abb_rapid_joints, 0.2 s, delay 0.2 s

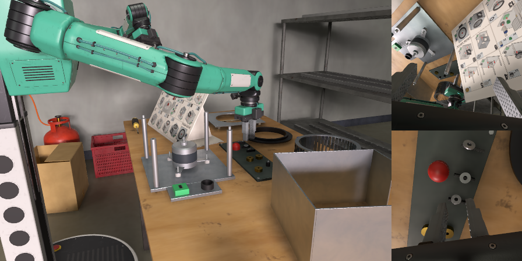R joints 69 22 -81 60 -108 82 -76, 730 -175 66, 0 -1 -100, 91 41 0, 27. L joints 78 50 -65 136 85 -80 39, 438 108 343, 22 -42 -88, 73 67 -14, 110. Torso joints 710. Base. Camera 251 -1157 439, 26 92 -30, 96 -28 -3
T_ROB_R: MoveAbsJ [69.1,21.9,-80.5,59.7,-108.2,81.7,-76.4], vmax, fine, tool0;
T_ROB_R: g_MoveTo 26.5;
T_ROB_L: MoveAbsJ [77.8,50.3,-64.9,136.0,85.2,-79.9,38.7], vmax, fine, tool0;
T_ROB_L: g_MoveTo 110.0;
Set_torso [710.3];
Set_base [0.0,0.0,0.0];

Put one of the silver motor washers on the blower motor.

T_ROB_R: MoveAbsJ [68.5,21.5,-79.2,59.3,-108.8,82.2,-59.2], vmax, fine, tool0;
